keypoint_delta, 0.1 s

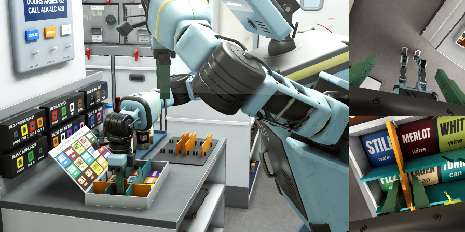R -170 599 1440, 0 100 1, 18 -1 98, 20. L -26 204 1058, 0 100 0, -9 0 100, 110. Base. Camera 639, 0 25 97, 100 0 0

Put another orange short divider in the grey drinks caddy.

R501464501501500500501500500 L500500500 B500500500
